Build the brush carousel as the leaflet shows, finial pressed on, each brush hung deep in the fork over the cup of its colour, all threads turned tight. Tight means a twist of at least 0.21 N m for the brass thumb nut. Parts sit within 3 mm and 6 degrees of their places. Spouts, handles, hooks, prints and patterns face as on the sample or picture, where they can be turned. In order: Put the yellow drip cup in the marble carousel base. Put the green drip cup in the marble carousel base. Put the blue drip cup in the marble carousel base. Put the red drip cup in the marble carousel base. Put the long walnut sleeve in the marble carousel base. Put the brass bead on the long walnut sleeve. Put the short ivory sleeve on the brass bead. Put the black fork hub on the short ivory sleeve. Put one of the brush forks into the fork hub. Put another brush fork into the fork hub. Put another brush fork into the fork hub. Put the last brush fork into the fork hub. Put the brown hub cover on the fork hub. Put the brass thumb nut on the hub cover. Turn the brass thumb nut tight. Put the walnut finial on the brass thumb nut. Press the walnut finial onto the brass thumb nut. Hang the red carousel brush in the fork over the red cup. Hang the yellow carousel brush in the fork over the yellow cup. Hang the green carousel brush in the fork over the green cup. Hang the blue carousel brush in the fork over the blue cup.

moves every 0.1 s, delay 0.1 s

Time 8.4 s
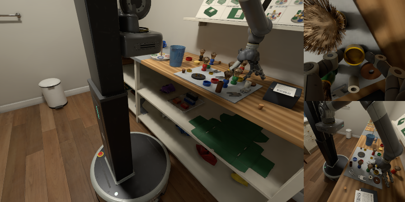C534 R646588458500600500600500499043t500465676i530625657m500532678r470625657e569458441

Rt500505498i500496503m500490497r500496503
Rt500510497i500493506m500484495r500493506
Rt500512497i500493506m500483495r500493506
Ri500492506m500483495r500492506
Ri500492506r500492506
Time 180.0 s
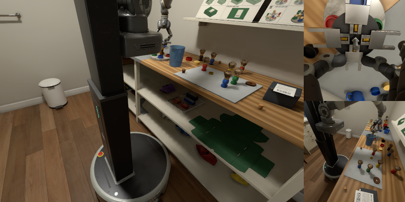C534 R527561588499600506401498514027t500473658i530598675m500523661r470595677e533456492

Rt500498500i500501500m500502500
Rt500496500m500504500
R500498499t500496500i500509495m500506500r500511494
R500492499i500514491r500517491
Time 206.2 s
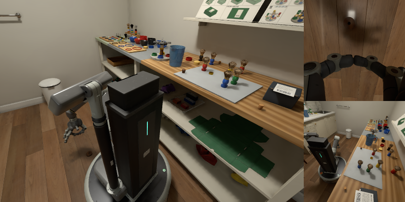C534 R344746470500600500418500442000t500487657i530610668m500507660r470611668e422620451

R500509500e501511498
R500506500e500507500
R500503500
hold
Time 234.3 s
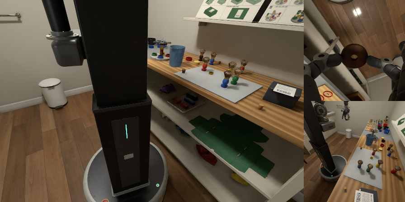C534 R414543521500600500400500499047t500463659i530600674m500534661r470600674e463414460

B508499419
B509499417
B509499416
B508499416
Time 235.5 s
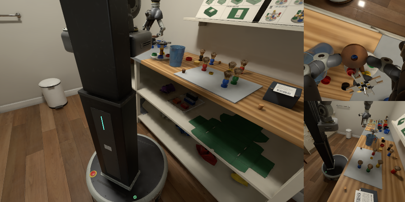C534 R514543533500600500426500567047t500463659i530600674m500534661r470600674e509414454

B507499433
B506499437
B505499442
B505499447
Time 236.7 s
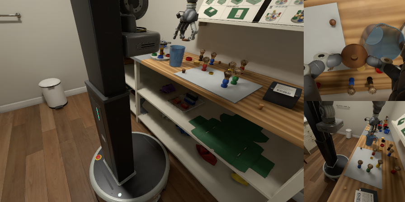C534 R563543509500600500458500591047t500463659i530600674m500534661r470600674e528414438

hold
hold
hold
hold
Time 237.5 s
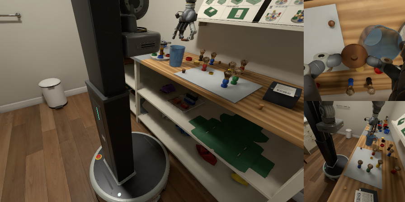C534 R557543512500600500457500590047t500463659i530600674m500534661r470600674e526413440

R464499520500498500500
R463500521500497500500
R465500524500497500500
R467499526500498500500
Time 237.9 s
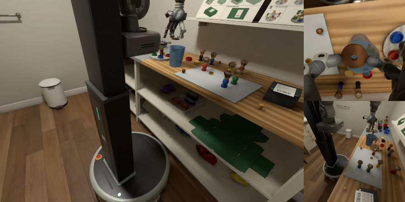C534 R541543521500600500453500588047t500463659i530600674m500534661r470600674e522413446

R471499530500498501500
R475500533500497501500
R480501536500497500500
R484500539501498500500
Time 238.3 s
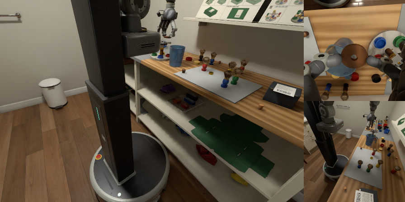C534 R529543536500600500450500586047t500463659i530600674m500534661r470600674e522416456

R490500541501498500500
R495500542501498500500
R498501542501497500500
R500501542
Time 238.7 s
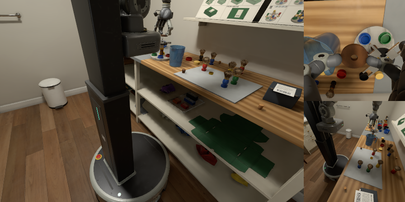C534 R526543554500600500447500585047t500463659i530600674m500534661r470600674e524424468

R501500542500498500500t500502500m500495498
R500500541500498500500
R500502538501498500500
R500503533t500504498m500495497
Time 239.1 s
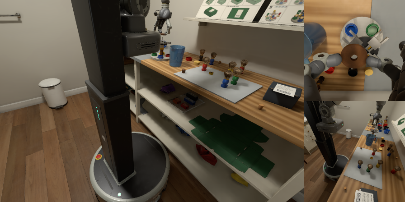C534 R526544572499600499444500583047t500463660i530600674m500534660r470600674e524435482

R500507520e502517515
R501510508
R501507502
hold
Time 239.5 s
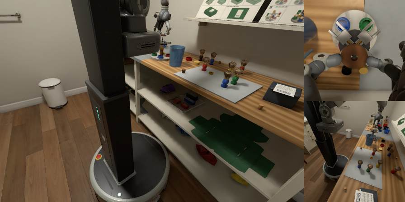C534 R526547578499600500444500583048t500463659i530600674m500534659r470600674e525441486

hold
hold
R500500499500499500500
hold
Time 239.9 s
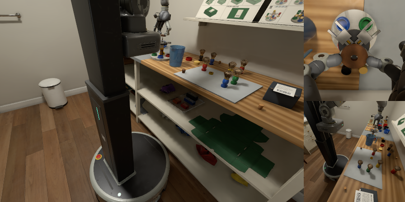C534 R526547578500600500444500583048t500463659i530600674m500534659r470600674e525441486

R500502500500500499500
R500505500499501499500
R500511499
R500516500499500499500
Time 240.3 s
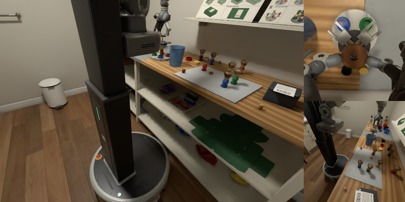C534 R525550578500600499444501583048t500463659i530600674m500534659r470600674e525442487

R501516500
R500513500
R499509499
R500507499
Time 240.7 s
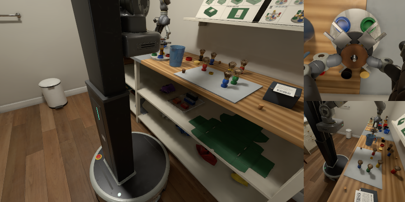C534 R526555578501600499444502583048t500463659i530600674m500534659r470600674e525444489

R500506500
R500505500
R500504500
hold
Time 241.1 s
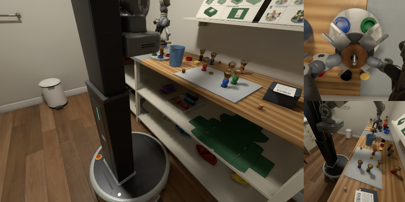C534 R526558578501600499444502583048t500463659i530600674m500534659r470600674e525445490

hold
hold
R500502500
R500504500500500499500
Rm500495499
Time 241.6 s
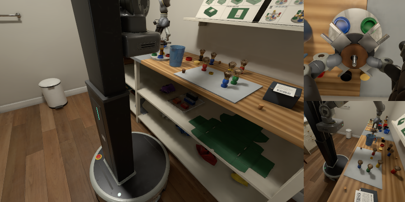C534 R526559578502600499444502583048t500463659i530600674m500534659r470600674e525446490

hold
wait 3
Rt500502499m500497500
R500500500t500500501m500499500
Rt500498503m500502503
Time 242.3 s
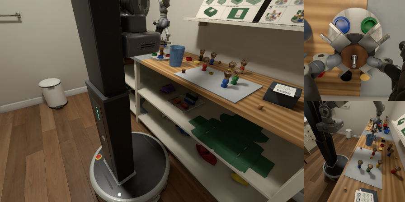C534 R526559578502600499444502583048t500463659i530600674m500534660r470600674e525446490

Rt500499502
hold
R500499500
R500493500
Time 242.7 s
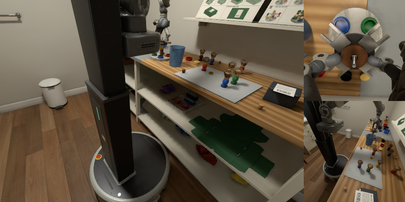C534 R526559578502600499444502583051t500462661i530600674m500537662r470600674e525446490

R501485499t500504498i500525483m500495498r500525483
R504475495500502500500t500506497
R508469490501504500500t500505497m500495498
R516475480501509500500m500497499
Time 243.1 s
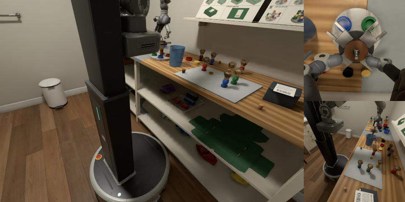C534 R527549576502600499446502584042t500466659i530622659m500532660r470623659e524440486

R525487471501514501500t500501499m500495499
R533498463501518502500t500501500m500495500
R537505457501520502500t500503500m500499500e516484468
R539508454501521502500t500505500i500499501m500498499r500496503e516486468
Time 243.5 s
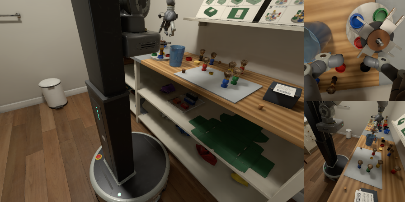C534 R541547560501600501470499595036t500468658i530623658m500528660r470624657e529431473

R539508454501522502500t500501500i500501499m500499500r500501500e513488469
R538508455501522502500t500501500i500499500m500496499r500498502
R538508454501521502500t500501500i500502498m500499500r500503498
R539507454501521502500i500502498m500498500r500500501
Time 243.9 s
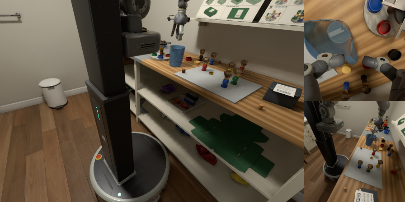C534 R558551541499600504503496600032t500470658i530620661m500525659r470623658e535426460

R539507455501521502500i500503497m500501501r500501499
R539508455501521502500i500505496
R538508455500521502500r500502498
R539508455500522502500
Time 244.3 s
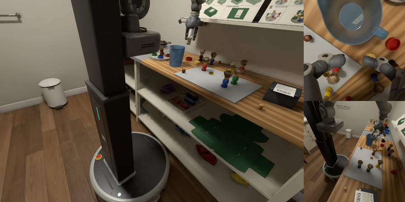C534 R576554521497600506535496593032t500471658i530622660m500526660r470622660e539424449

R538508455501522503500
R538508454501521503500e514504476
R539508454500521502500e515506478
R538510455500521503500
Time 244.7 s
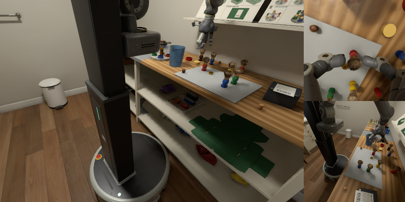C534 R593558501495600508564497576032t500471658i530623658m500526660r470623659e545426439

R537514458500520503500
R532526463500517502500
R525537471500513501500
R515543482500509501500
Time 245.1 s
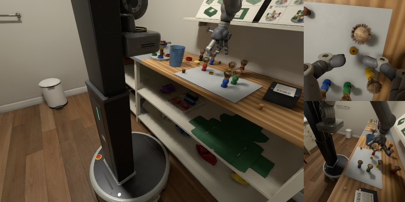C534 R608569485493599510582500557032t500471658i530623658m500526660r470623659e554434434

R507542492500504500500
R502531498
R500519500500500499500
R499508500
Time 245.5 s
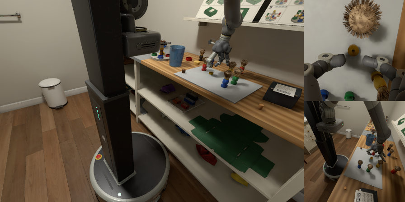C534 R610583483493599510584500554032t500471658i530623658m500526660r470623659e560442435

hold
hold
R500504501
R500510501
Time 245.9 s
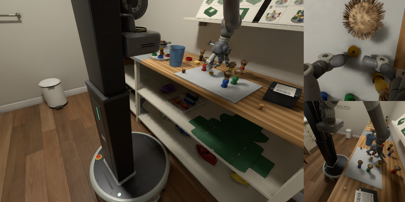C534 R610584483494599510584500554032t500471658i530623658m500526660r470623659e560443435

R500516500
R499519500
R499516500
R500510500
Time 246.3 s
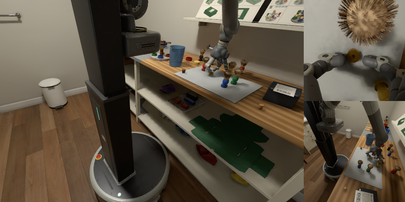C534 R609591483493599510584500554032t500471658i530623658m500526660r470623659e563447437

R501504500
hold
R500500500
Rt500505500i500501499m500495500r500502498
hold
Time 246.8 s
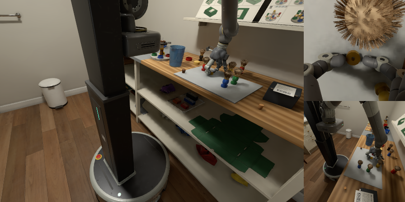C534 R610592483493599510584500554030t500472658i530623658m500525660r470623659e563448437

Rt500505500m500495500
Rt500504500i500502498m500495500
Rt500499500m500498499
Rt500500498i500500499m500495497r500500499
Rt500501498i500497502r500497502
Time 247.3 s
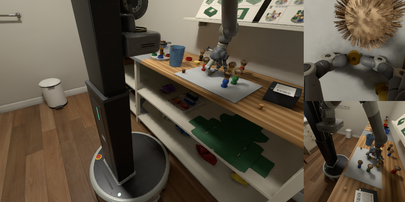C534 R610592483494599510584500554023t500475658i530622660m500522661r470622660e563448437

Rt500503499i500496503m500495498r500496503
Rt500503499i500498502r500498502
Ri500500499r500499501
Rt500503499i500501499
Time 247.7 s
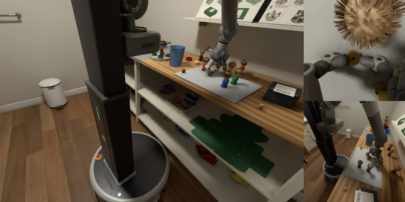C534 R610592483494599511584499554022t500475658i530614666m500520659r470615665e563448437

R500497499
R500490500r500499501
R500476501
R499461501500499500500t500504498i500502499m500495498r500498502
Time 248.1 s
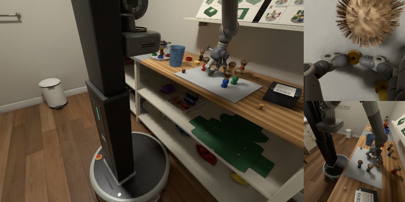C534 R610589483494599510584500554021t500475658i530611668m500519659r470615666e561445436

R496449504500496500500t500505498i500501500m500494498r500496502
R492442509500491499500i500499500r500495503
R485444517500482498500i500497502r500497502
R477451526500472497500m500493497e475474499
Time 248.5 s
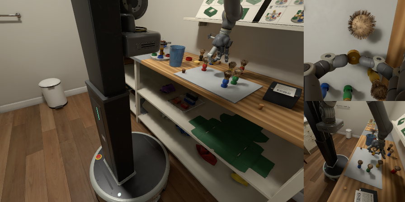C534 R607566485495599510578498562020t500476658i530608670m500520660r470606672e550430434

R471463534499464496500r500503498e480482503
R467478539499459495500
R465489542499456495500
R464494542499455495500
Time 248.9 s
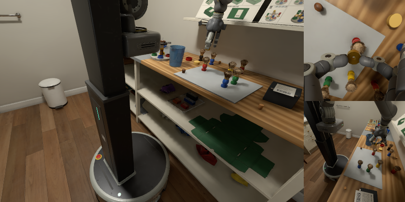C534 R594553500497600507532494594020t500476658i530606672m500520660r470605672e543424437

R464494542499455496500
R464495542498456496500
R465495542498456496500
R464495542498456497500
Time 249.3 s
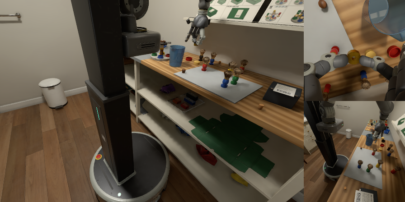C534 R578550519500600504464497593020t500476658i530606672m500520660r470605672e541424445

R464495541498456497500
R465494541498456497500
R464494542497455498500
R464495541496455498500
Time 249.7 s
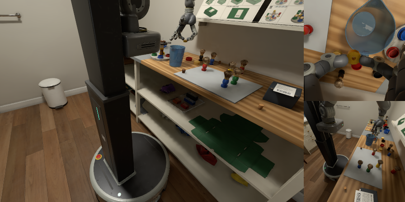C534 R562548537503600501413502549020t500476658i530606672m500520660r470605672e540428456

R465495541496456498500e499515529
R464495542496456498500
R464495541496456499500
R464495541495455499500
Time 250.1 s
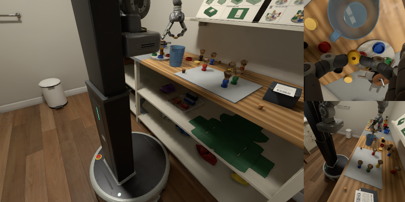C534 R545546555507600498402506482020t500476658i530606672m500520660r470605672e537435469

R466495540495457500500
R468495538495460500500
R473496532496466500500
R479498524497474500500
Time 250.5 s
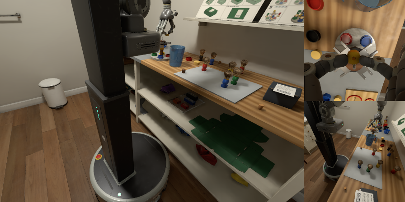C534 R530543572509599494432502427020t500476658i530606672m500520660r470605672e530443484

R487503515499483500500
R494509507500491500500
R498510502
hold
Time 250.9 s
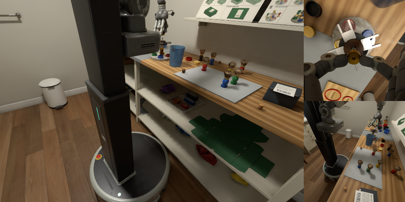C534 R525546577511599494450500413020t500476658i530606672m500520660r470605672e528446488

hold
R500499499500500500500
hold
hold
R501503499501500503500
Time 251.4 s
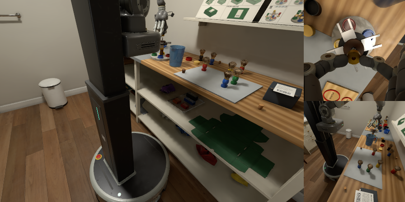C534 R525546578511599494450500413020t500476658i530606672m500520660r470605672e528446488

R502506499501500506500
R502508499501500505500
R501509500500500503500
R499511500e506509501
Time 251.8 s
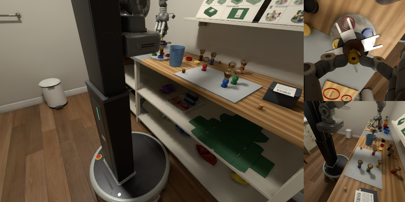C534 R526549577504600495450498413020t500476658i530606672m500520660r470605672e532449488

R499513500
R500512500
R500508500
R500504499
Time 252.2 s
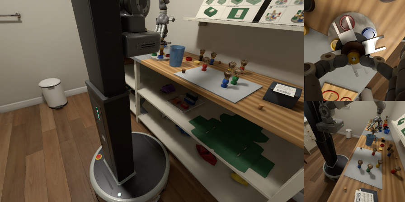C534 R525554577504600495450497413020t500476658i530606672m500520660r470605672e533452489

hold
hold
R499502500
R499503500500500499500
hold
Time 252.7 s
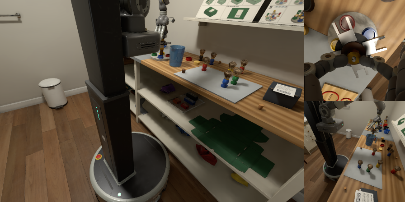C534 R525555577504600495450498413020t500476658i530606672m500520660r470605672e533452489

hold
hold
R499503500500500499500
hold
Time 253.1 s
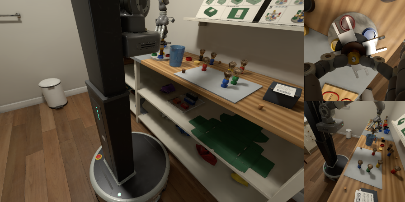C534 R525555577505600495450498413020t500476658i530606672m500520660r470605672e533451489

hold
R499502500
R499501500500500499500
R499502500
R499503500
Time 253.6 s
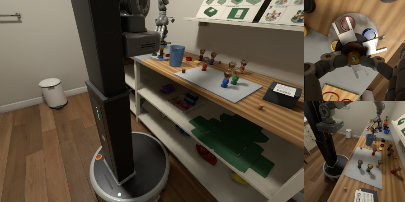C534 R525555577506600495450499413020t500476658i530606672m500520660r470605672e532451489

R499504500
hold
hold
R499502500499511499500t500505498i500502499m500492498
R500501500499524498500
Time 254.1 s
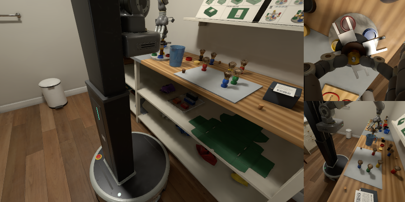C534 R525555577507600495448499415021t500476658i530606672m500520660r470605672e531451489

R500501501501535500500
R500501500503541501500m500492497
R501501500504544502500e505499496
R501501500504545502500
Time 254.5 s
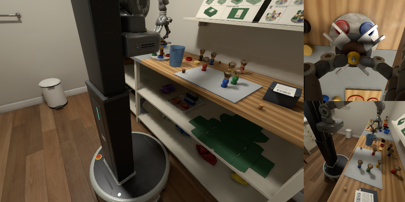C534 R525555577503600495411500454020t500475658i530608670m500519660r470605672e531450489

R501502500504545501500
R500502500504545500500
R500502500503546500500e489487499
R501502500501549500500
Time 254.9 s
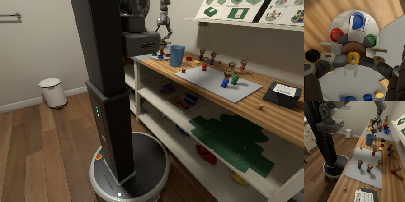C534 R525555578500600500402500521020t500475658i530608670m500520660r470605672e530446487

R501502500500551500500
R501502500500550500500
R501502500500550500500
R501502500500551500500
